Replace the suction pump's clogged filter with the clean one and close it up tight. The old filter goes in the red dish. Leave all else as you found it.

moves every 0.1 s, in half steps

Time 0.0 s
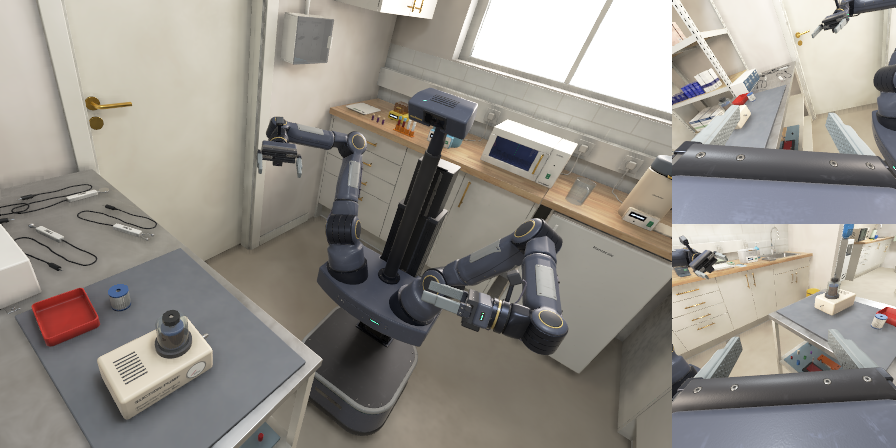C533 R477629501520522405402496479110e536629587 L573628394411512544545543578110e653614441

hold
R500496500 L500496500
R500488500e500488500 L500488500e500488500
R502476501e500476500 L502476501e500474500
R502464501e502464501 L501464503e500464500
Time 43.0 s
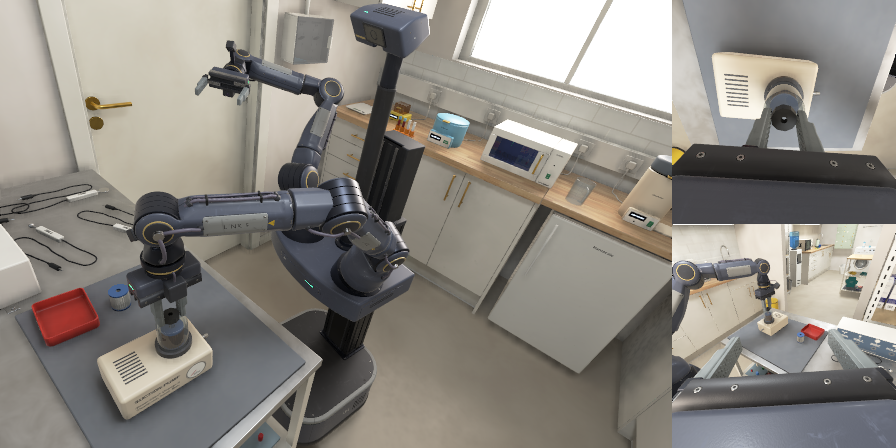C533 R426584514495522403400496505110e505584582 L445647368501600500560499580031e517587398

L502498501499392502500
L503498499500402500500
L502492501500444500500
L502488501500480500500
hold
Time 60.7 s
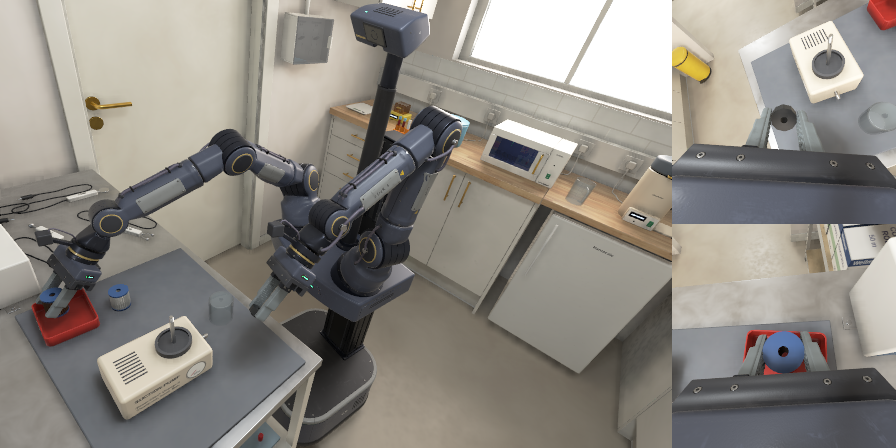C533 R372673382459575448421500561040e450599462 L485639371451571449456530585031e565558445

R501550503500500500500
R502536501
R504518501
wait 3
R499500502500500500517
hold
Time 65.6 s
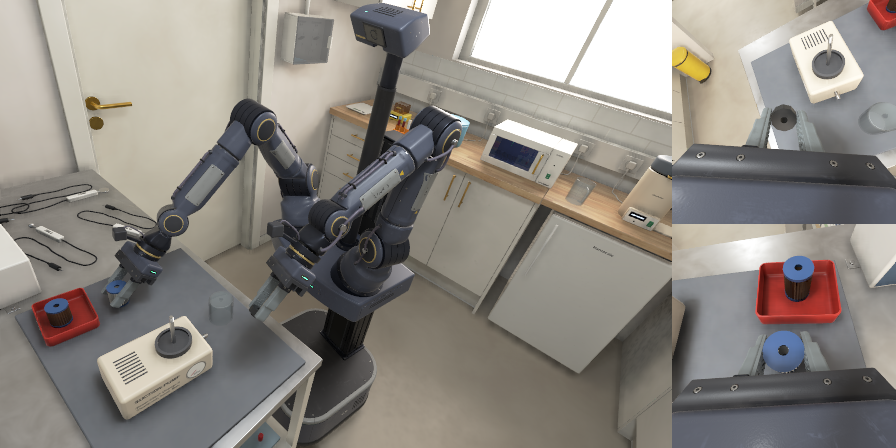C533 R396675399454571447424500565041e461581473 L485639371451571449456530585031e565558445

R526416485500492500500
R543416470500484500500
R562424457500474500500
R571436449500468500500
R576442444500468500500
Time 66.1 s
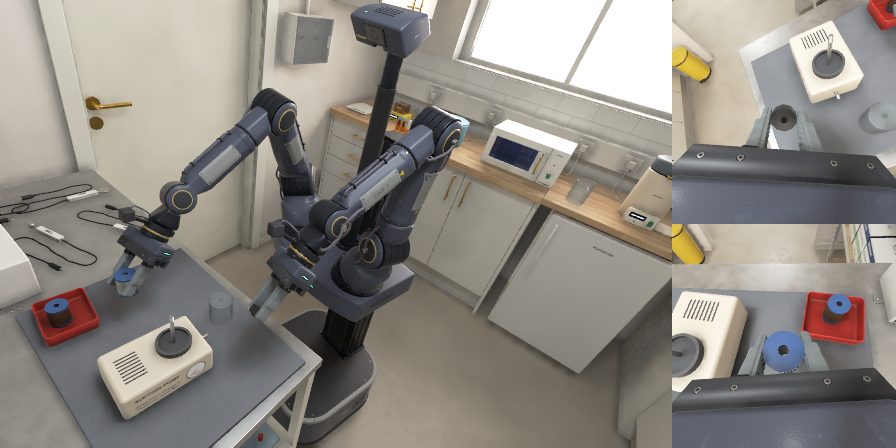C533 R410655388466571438412500548041e472574477 L485639371451571449456530585031e565558445

R581444444500468500500
R583442442500466500500
R580444445500466500500
R580444445498466499500
R580444445498466499500
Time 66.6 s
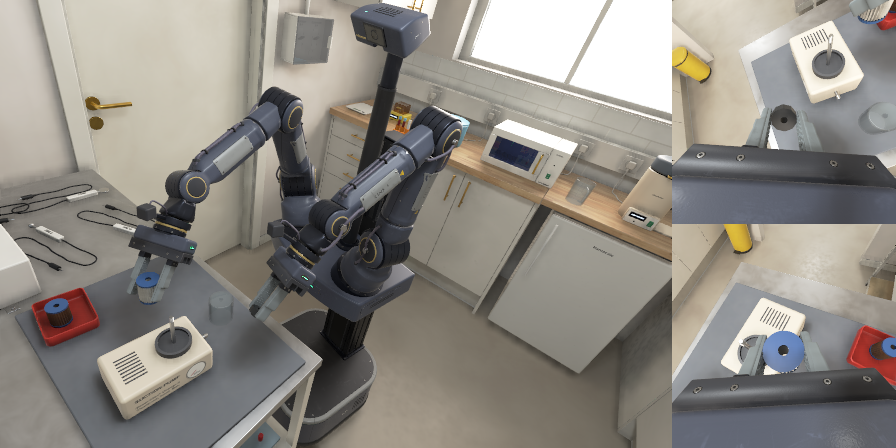C533 R432640372487571431402500519041e476572478 L485639371451571449456530585031e565558445

R578448447500466500500
R566464456500472500500
R548492469498480499500
R528518484498488499500
R510532495
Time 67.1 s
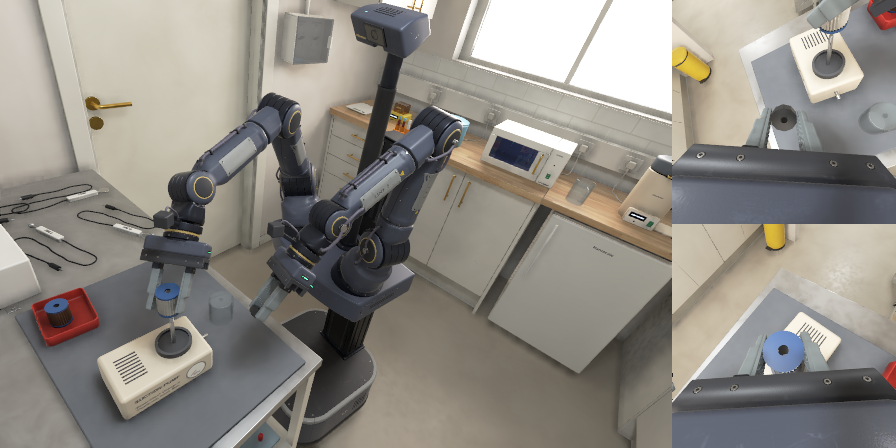C533 R445638363500571429400500499041e476575474 L485639371451571449456530585031e565558445

R504528501
hold
R501500504
hold
R499498502
R499500502
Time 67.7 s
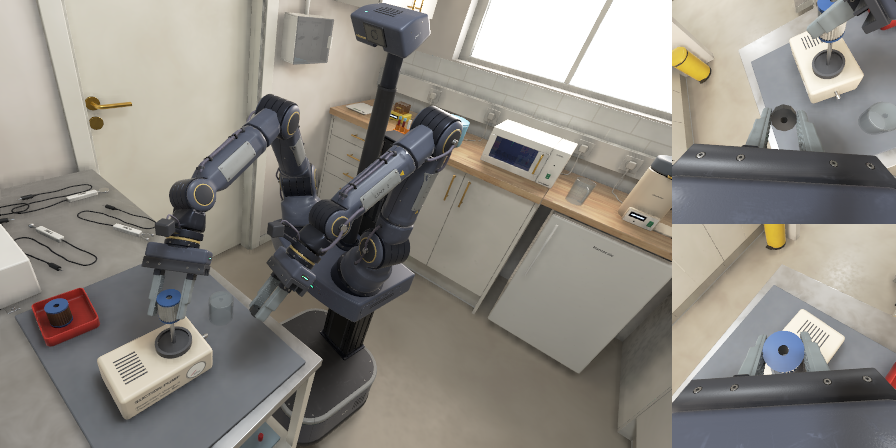C533 R445640363500571429400500500041e475575473 L485639371451571449456530585031e565558445

R499504504
R501506504
R501508504
R501508504
R499508502
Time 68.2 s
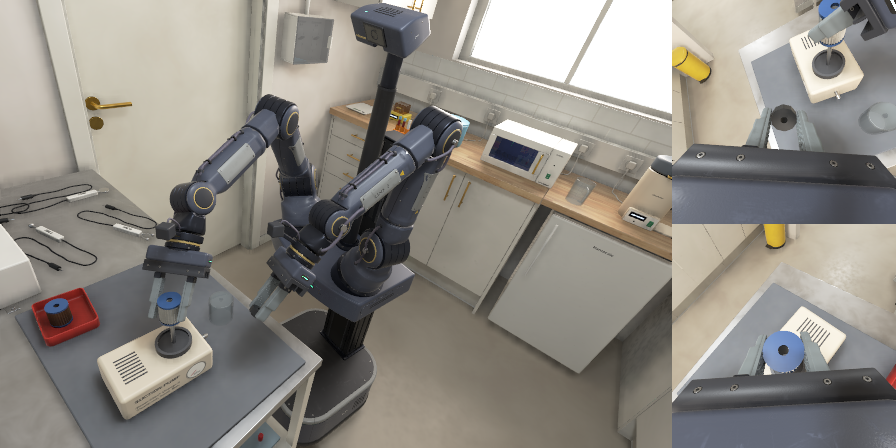C533 R445643363500571429400500500041e474576473 L485639371451571449456530585031e565558445

R499506502
R501502503
hold
hold
hold
R499514502
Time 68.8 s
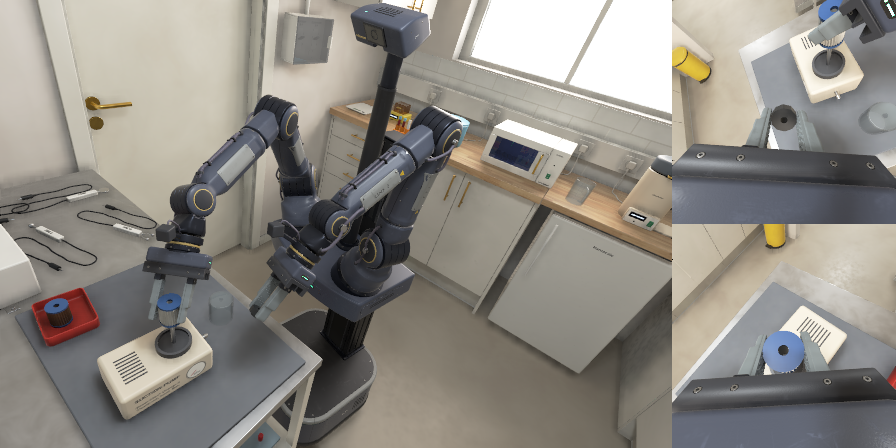C533 R445644363500571429400500500041e474576473 L485639371451571449456530585031e565558445

R499532502
R501542503
R501544503
R501544503
R499544504
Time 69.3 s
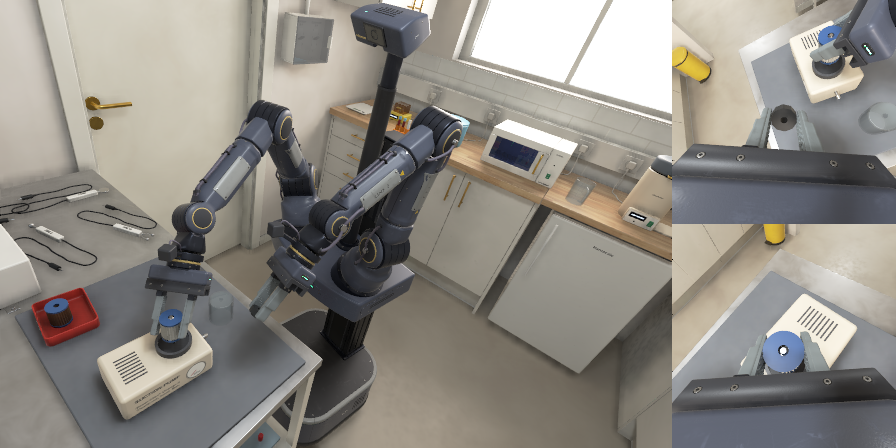C533 R445656363500571429400500500041e471579470 L485639371451571449456530585031e565558445

R501538503
R501530503
R501514503
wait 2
R501498503
R501498503500500500534
hold
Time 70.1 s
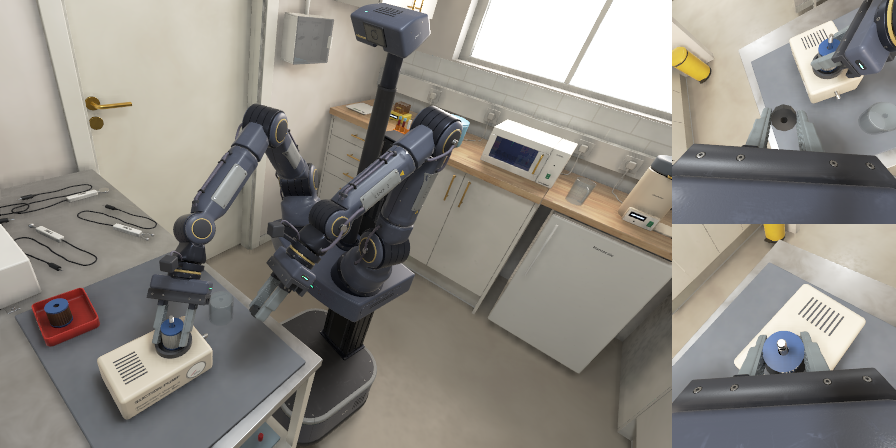C533 R445661363500571429400500500041e468581469 L485639371451571449456530585031e565558445

hold
hold
hold
hold
R500496506
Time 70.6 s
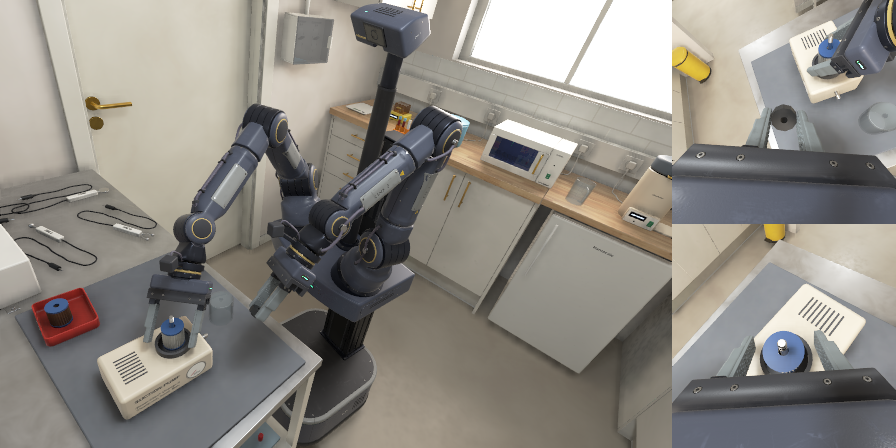C533 R445661363500571430400500500075e468581469 L485639371451571449456530585031e565558445

R500476525
R500454546
R502436568
R504436581
R514464590
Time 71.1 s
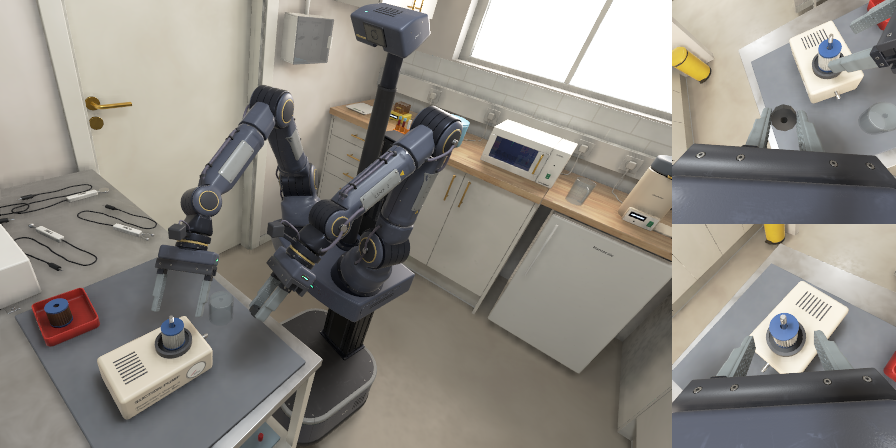C533 R445649377500571429400500500075e470571483 L485639371451571449456530585031e565558445

R526500598500498500500
R534528599
R536544597500498500500
R536550591500496500500
R534550590
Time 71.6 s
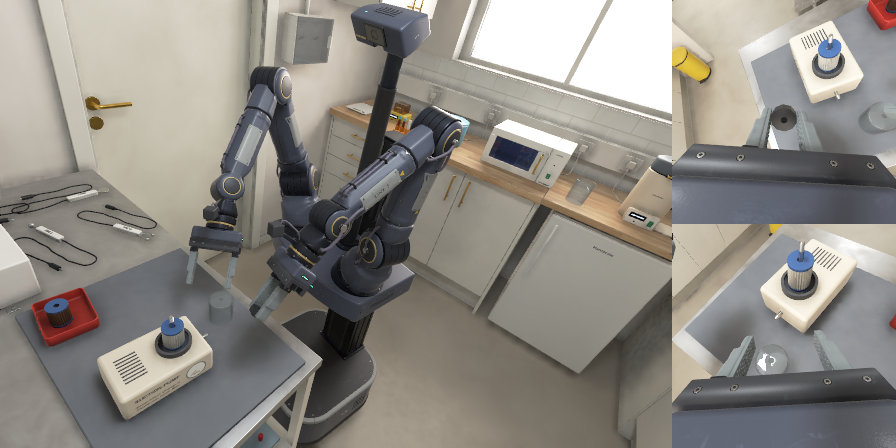C533 R453655400501570429400500498075e464565503 L485639371451571449456530585031e565558445

R530542579
R526532563500498500500
R516518535
hold
hold
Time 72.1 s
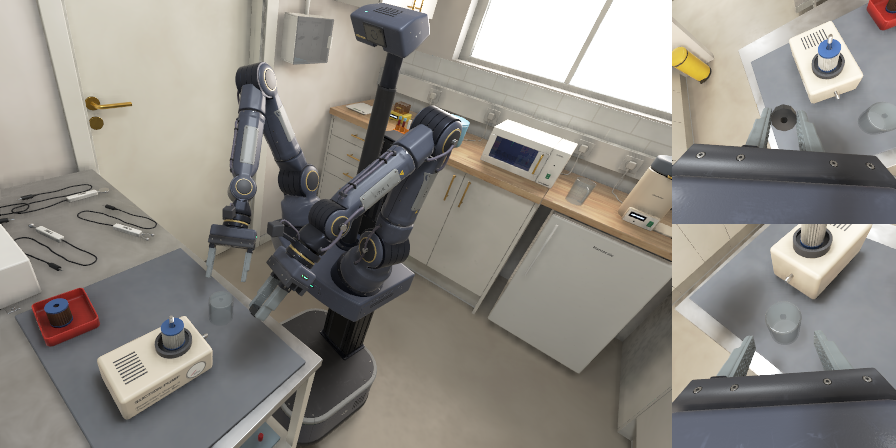C533 R459664415502570429400499497075e454567512 L485639371451571449456530585031e565558445

hold
hold
hold
R502520480498500499505
R502542459
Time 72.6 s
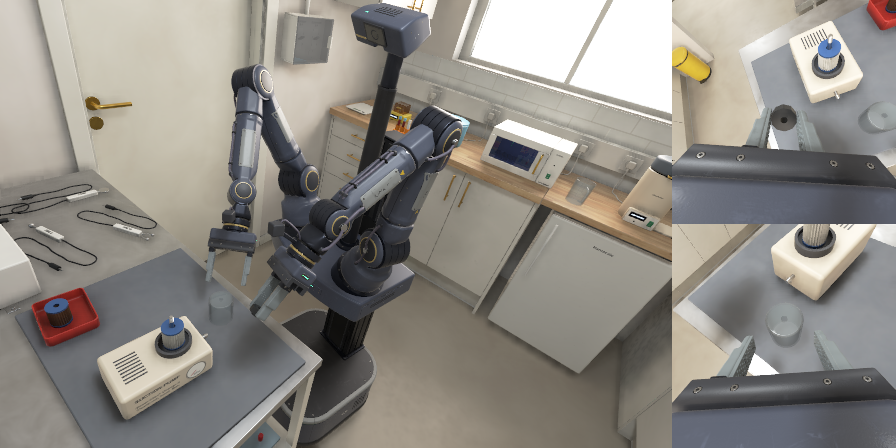C533 R459665413502570429400499496075e451569510 L485639371451571449456530585031e565558445

R500554446501500498500
R503552444
R505548451
R503538463
R500518481
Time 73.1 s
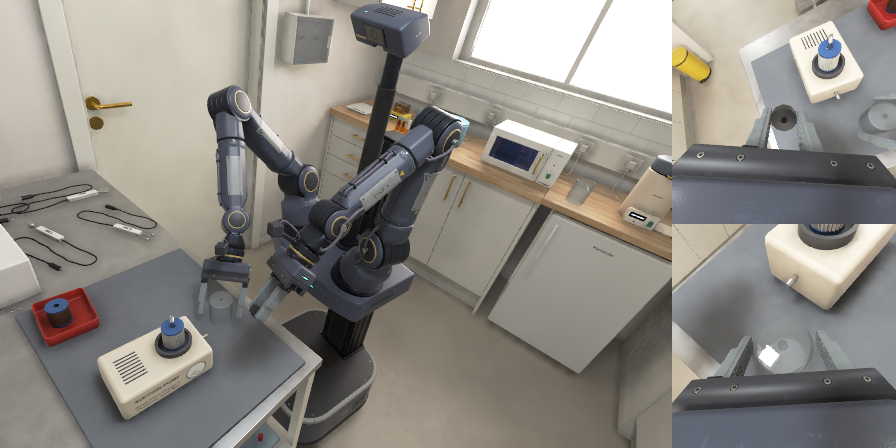C533 R459680399503570429400500496080e441581493 L485639371451571449456530585031e565558445

R499504496
hold
hold
R502498501500500500474
hold
hold
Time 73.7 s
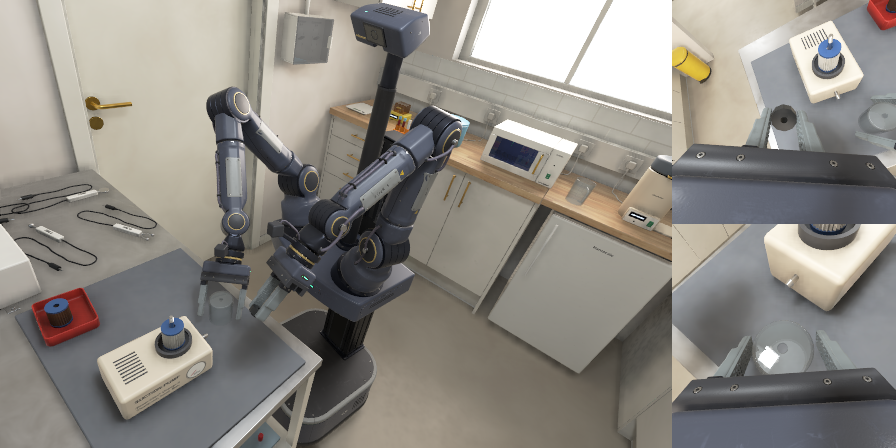C533 R459680399503570429400500496080e440582492 L485639371451571449456530585031e565558445

hold
hold
hold
hold
hold
R501494503
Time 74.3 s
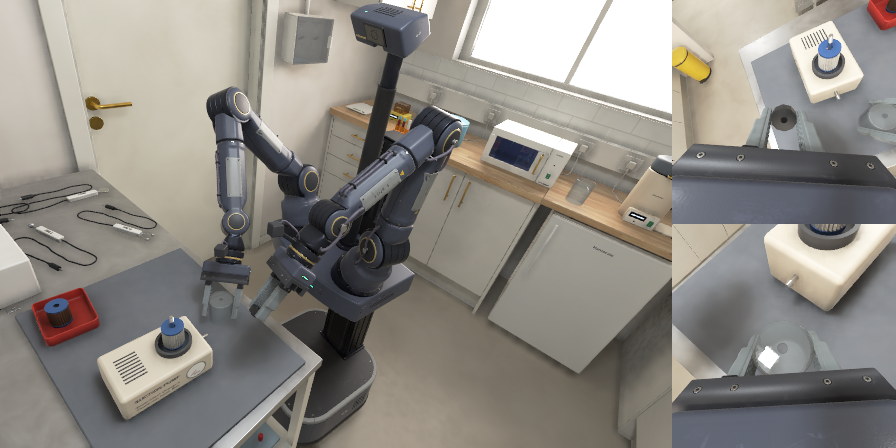C533 R459680399503570429400500496058e440582492 L485639371451571449456530585031e565558445

R501476503
R499452502
R499428496
R496410486
R491404470500502500500e628440498
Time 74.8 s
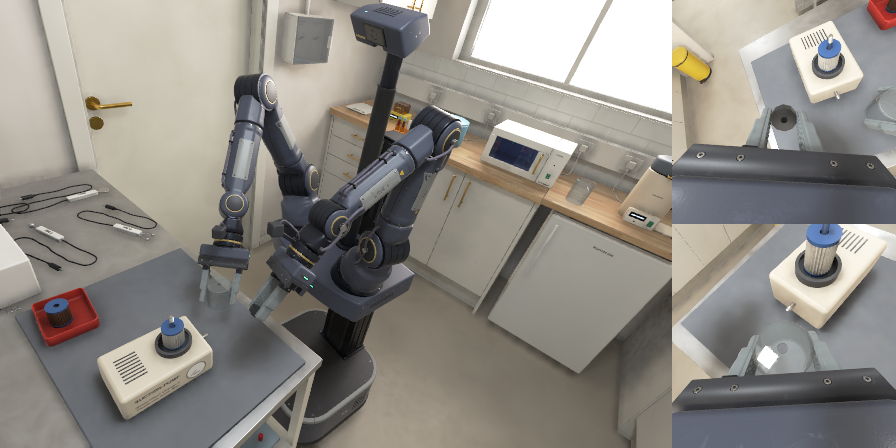C533 R458666398503570429400500496058e457570496 L485639371451571449456531585031e565558445

R483406455
R476414444
R474422437499502502500
R473430433
R472432428499502502500
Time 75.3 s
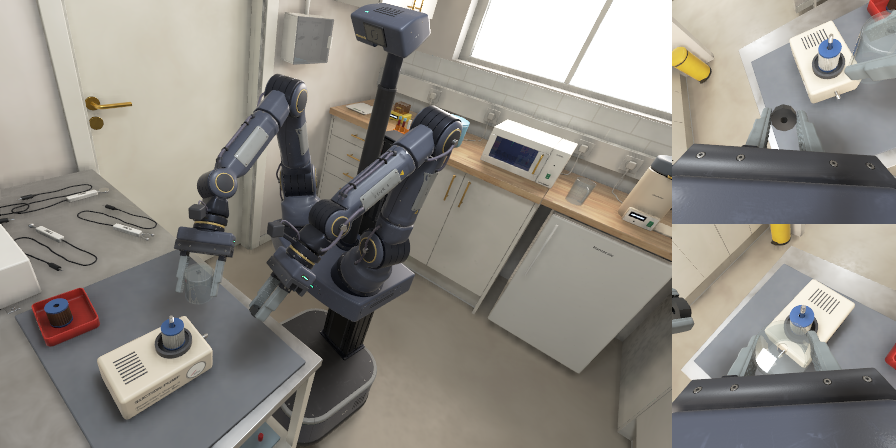C533 R452642380502570429400500498058e477566488 L485639371451571449456530585031e565558445

R470442428500504500500
R471454426
R475488440
R482520457
R490542478
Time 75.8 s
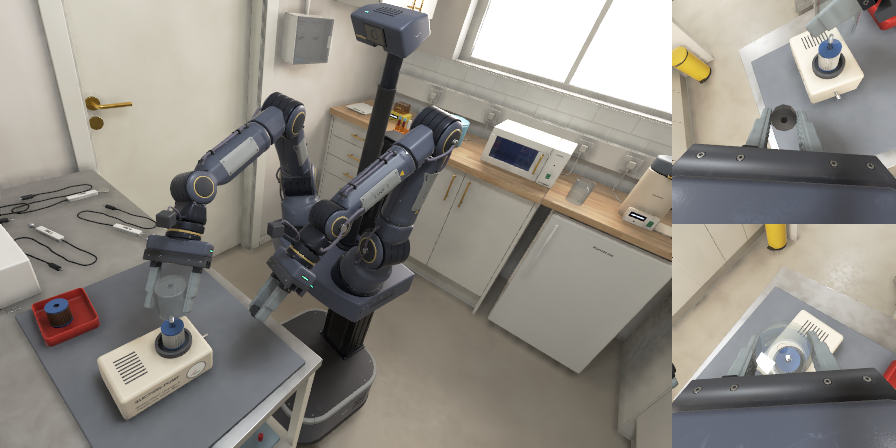C533 R445638364501571429400500499058e478574474 L485639371451571449456530585031e565558445

R496552492
R499556502
R501558504
R501550504
R501538503
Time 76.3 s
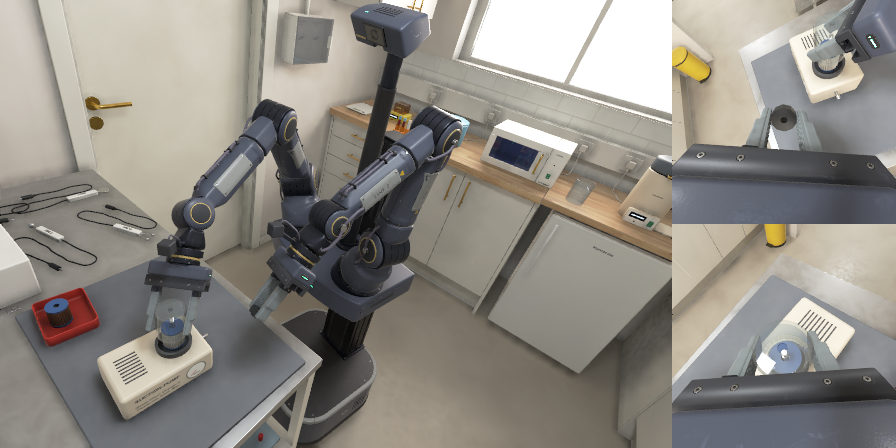C533 R445653363501570429400500500058e474578470 L485639371451571449456530585031e565558445

R501522503
R501504503
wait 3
R499498502
R499502502
R499508502
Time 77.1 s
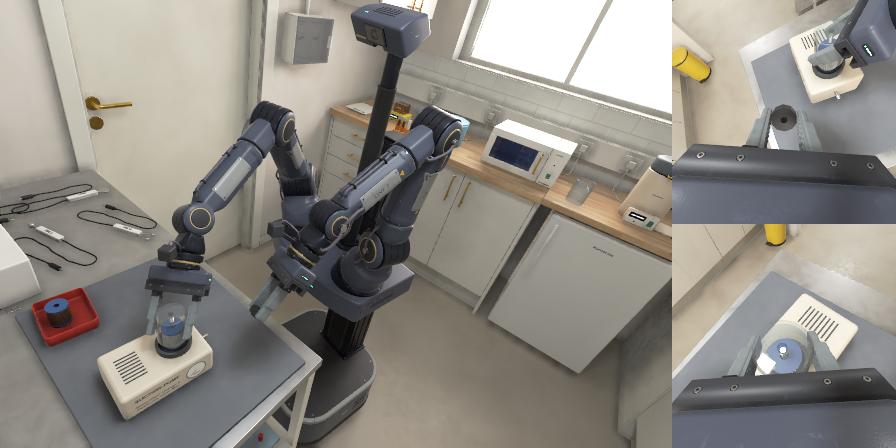C533 R445655363501570429400500499058e473579469 L485639371451571449456530585031e565558445

R501510503
R501508503
R501508503
R501510503499500502500
R501510503
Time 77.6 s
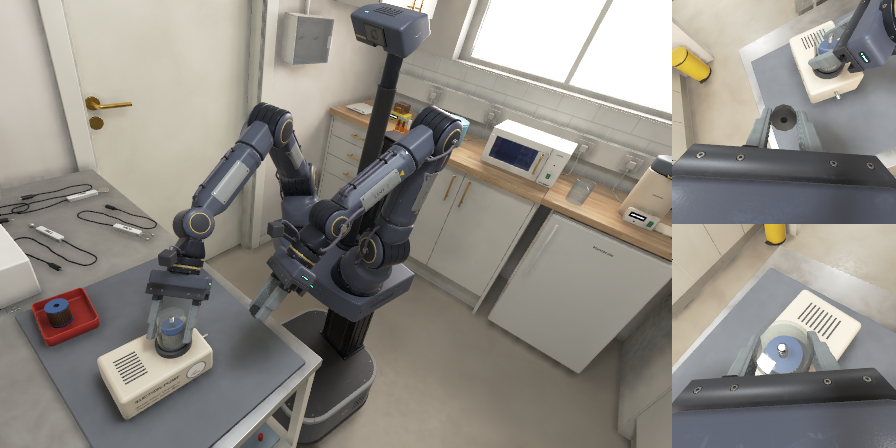C533 R445658363500570429400500500058e472580469 L485639371451571449456530585031e565558445

R501510503
R499510502
R499508504
R501504504
hold
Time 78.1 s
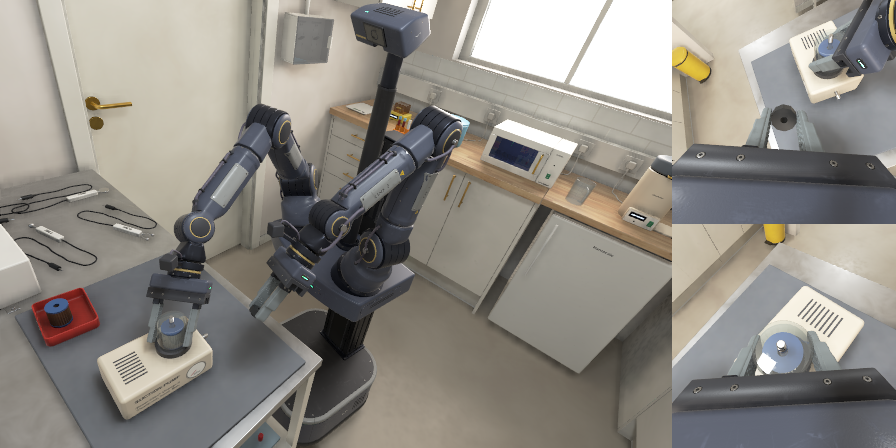C533 R445661363500570429400500500058e471581468 L485639371451571449456530585031e565558445

hold
R501500503500500500521
hold
hold
hold
hold
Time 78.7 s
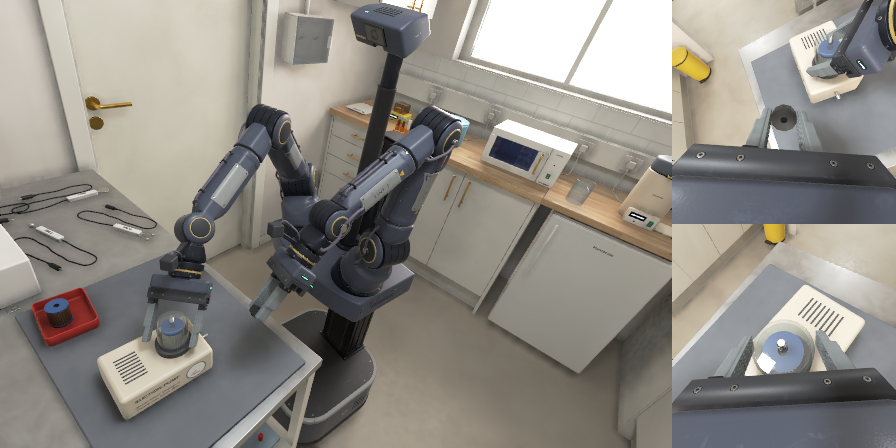C533 R445661363500570429400500500079e471581468 L485639371451571449456530585031e565558445

hold
R501496504
R500480521
R500460540 L499498502501500498500
R498444558 L485496502504504493500
R496438572 L468494501509510486500e475502471
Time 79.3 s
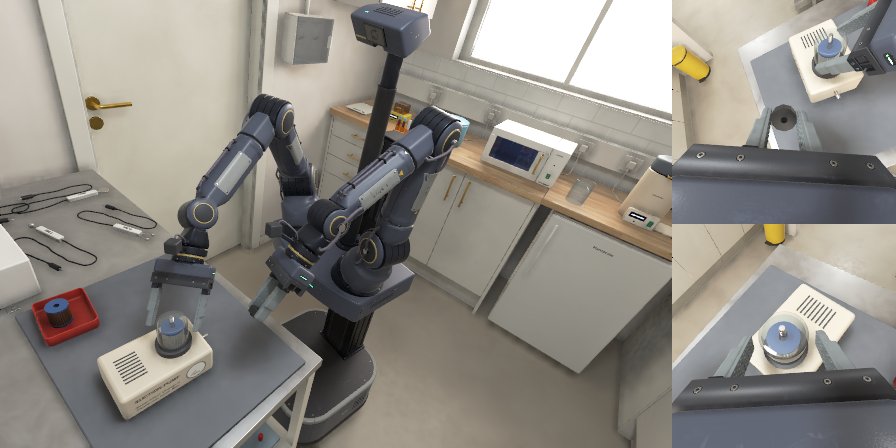C533 R445655369500570429400500500079e471575476 L484639371452572450457530585031e564558444

R489442582502504507500 L456492499513514479500e453502470
R481454586504508514500 L448492500516516476500e435502473
R473464592507512519500 L444492499519516474500
R467476592507514523500 L446494500518516476500
R464480596507514525500 L444492499518516476500
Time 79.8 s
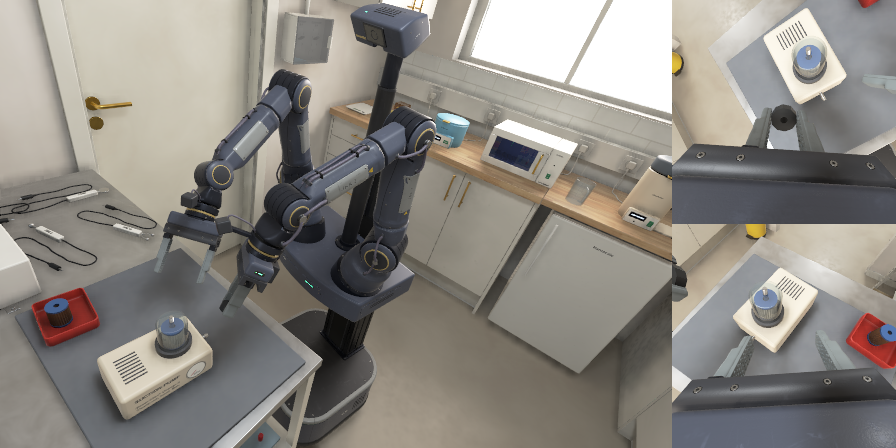C533 R439643394485572432401486507079e480563495 L470638370465588469477524594031e546559437

R462480593507514525500 L446492500517516474500
R466484582507514523500 L444492499517518474500
R476488562505512516500 L446492498519518474500
R487492536503506509500 L449490496519516474500
L448490498516516476500
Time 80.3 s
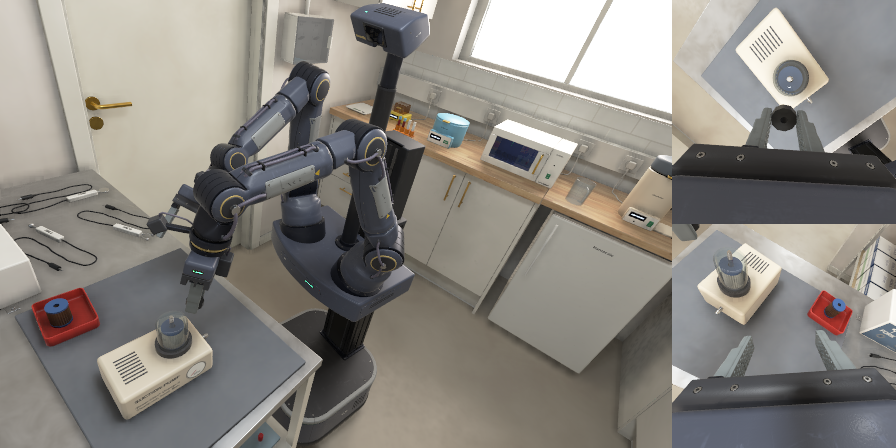C533 R432639412467571437406470516079e490559505 L456636369483598487495512599031e521569428

L454496498515516478500
R502498501 L465504499515514480500
L475516500511508487500
L483526501504504493500
L491532501
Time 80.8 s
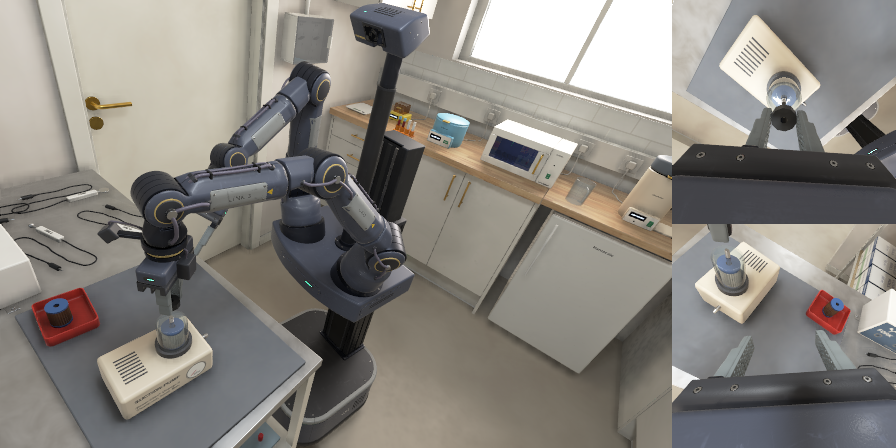C533 R432639412467571438406469516079e491559505 L445639369500600500508500600031e505582419

L498532499
L502520501
hold
hold
hold
hold
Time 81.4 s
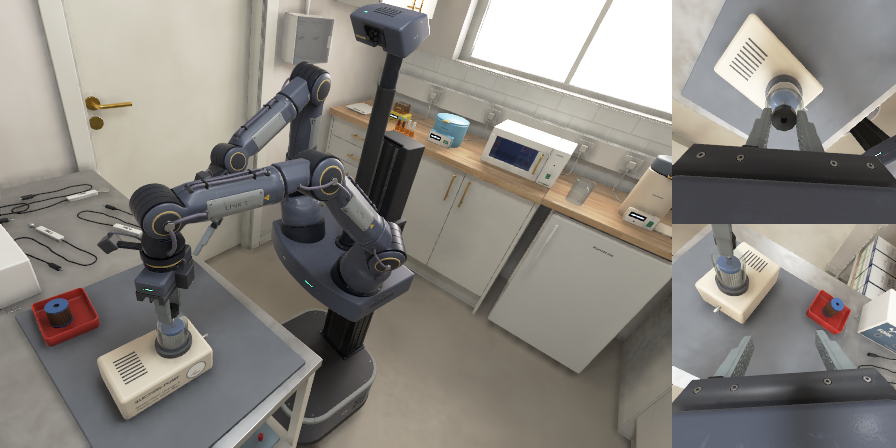C533 R432639412467571438406469516079e491559505 L445644368500600500508500600031e504583419

L501502503
L501506503
L501510503
L501510503
L501508503
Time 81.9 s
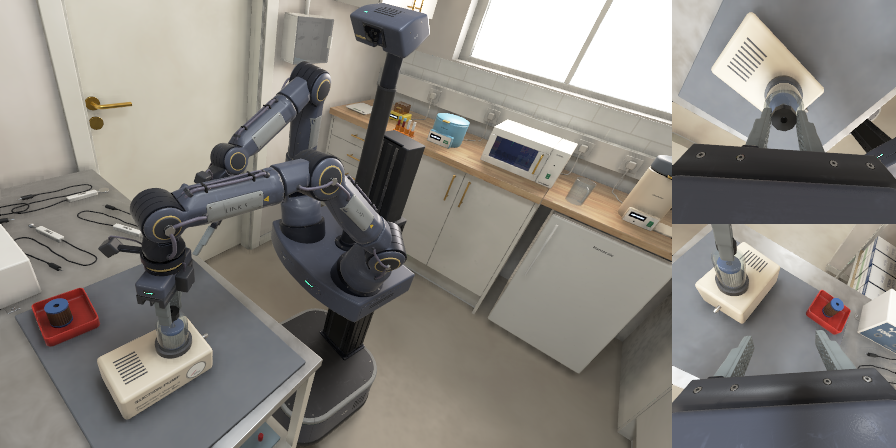C533 R432639412467571438406469516079e491560505 L445646369500600500508500600031e504583420

L502508501
L502508501
L502508501
hold
L501504503
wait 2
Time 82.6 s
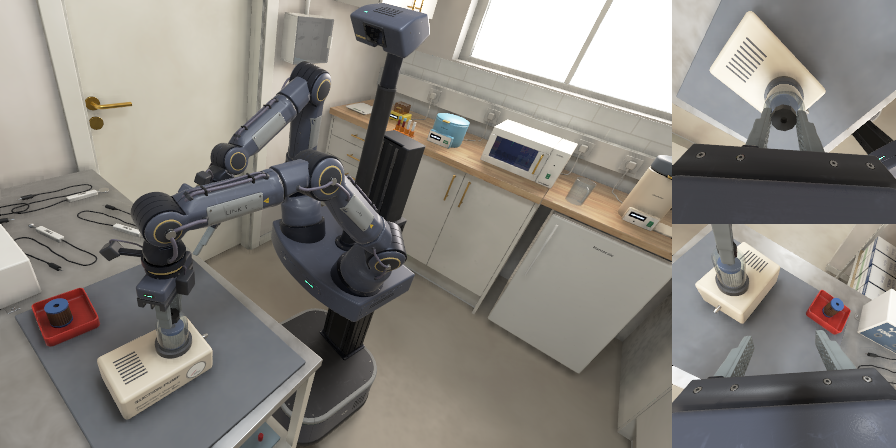C533 R432639412467571438406469516079e491559505 L445647368500600500508500600031e504583420

L501504503500544500500
L502504501500588500500
L500504500500608500500
L500504500500610500500
L500502500500610500500
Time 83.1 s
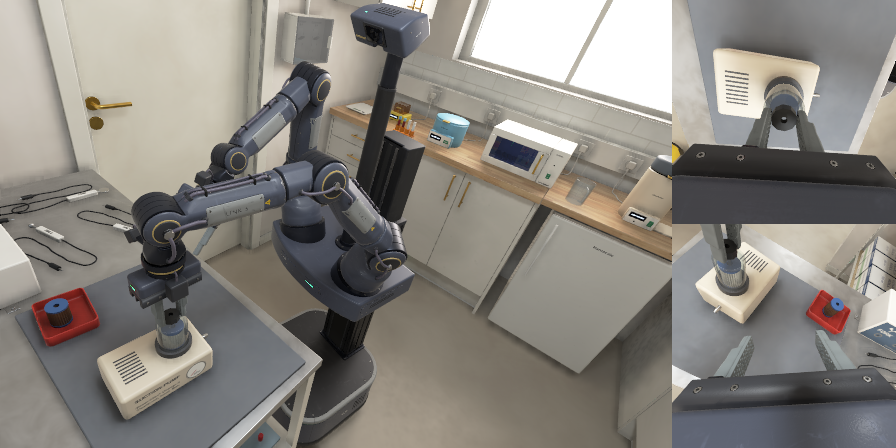C533 R432639412467571438406469516079e491560505 L445647368500600500571500571031e506583416

L500502500500612500500
L500502500500608500500
L500502500500610500500
L500502500500610500500
L500502500500608500500
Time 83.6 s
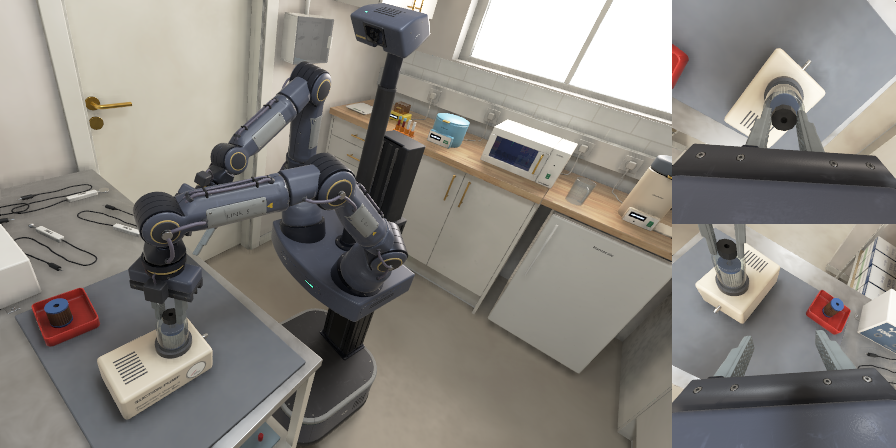C533 R432639412467571438406469516079e491560505 L445648368500600500597500477031e510582412

L500502500500608500500
L500502500500612500500
L500502500500610500500
L500502500500608500500
L500502500500608500500
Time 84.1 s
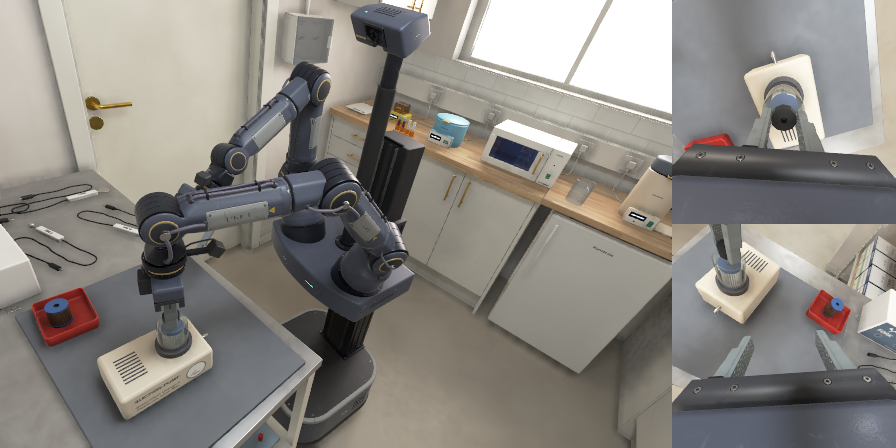C533 R432639412467571438406469516079e491560505 L445648368500600500534500406031e513583407

L499502502500610500500
L499502502500608500500
L499502502500610500500
L499502502500610500500
L499502502500610500500
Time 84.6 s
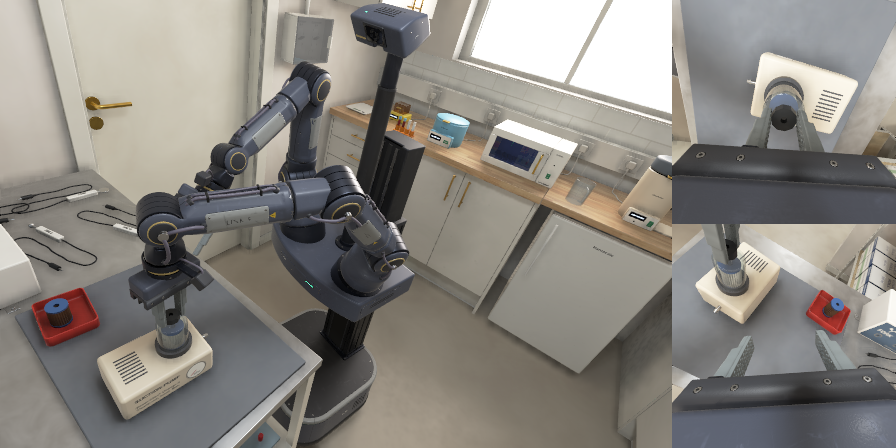C533 R432639412467571438406469516079e491560505 L445648368500600500438500421031e515584403

L499502502500608500500
L499502502500608500500
L499502502500610500500
L499502502500610500500
L499502502500610500500
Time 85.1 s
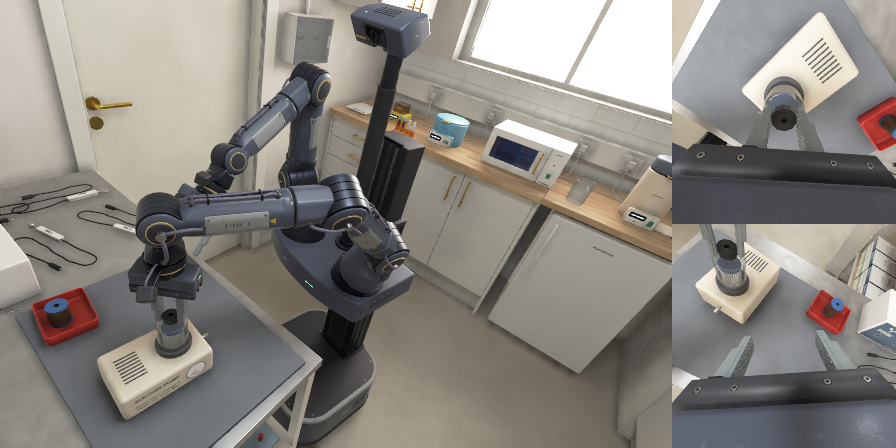C533 R432639412467571438406469516079e491560505 L445648368500600500401500510031e517586399

L499502502500602500500
L499502502500564500500
L499502502500524500500
hold
hold
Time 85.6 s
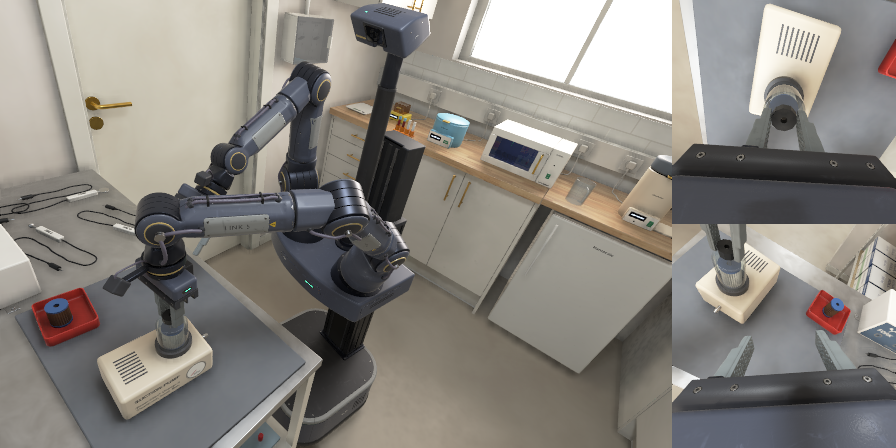C533 R432639412467571438406469516079e491560505 L445648368500600500417500555031e518587397

L501498503
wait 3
L501498503500500500510
L501498503500500500509
hold
hold
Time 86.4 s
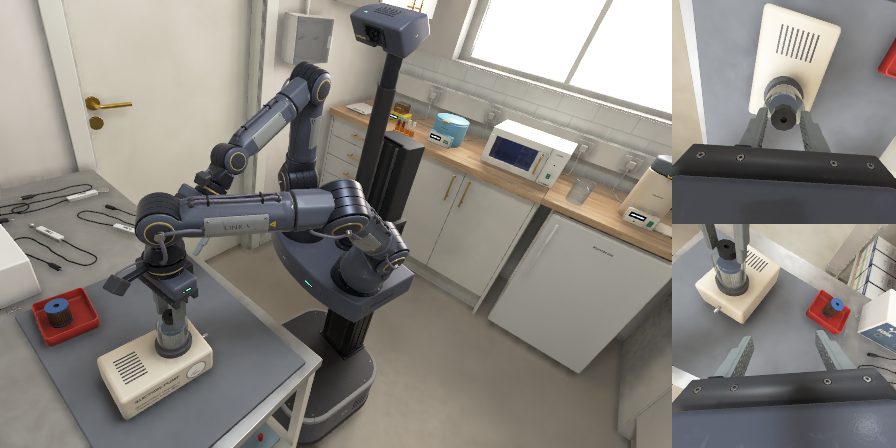C533 R432639412467571438406469516079e491560505 L445648369500600500417500555041e518587397

L502498501500496500500
L500500500500462500500
L499502502500418500500
L501500503500394500500
L501498503498388499500
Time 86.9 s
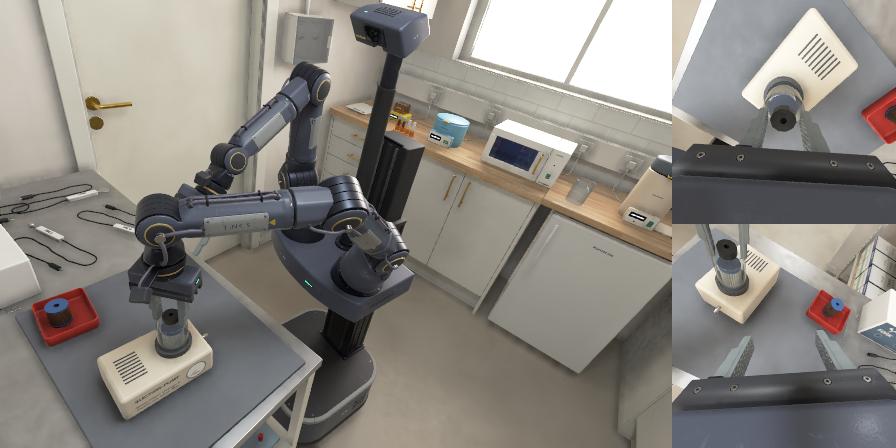C533 R432639412467571438406469516079e491559505 L445648368500600500400500498040e517586399

L502498501498386499500
L501498503500388500500
L501498503499388502500
L501498503500390500500
L502500501500388500500
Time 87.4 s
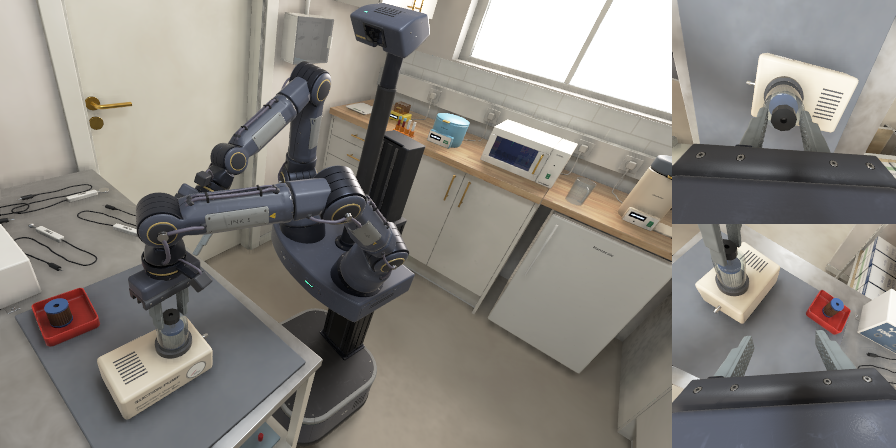C533 R432639412467571438406469516079e491559505 L445648368500600500443500418040e515584403

L501500503500388500500
L501498503500388500500
L501498503500390500500
L502500501500390500500
L502498501500386500500
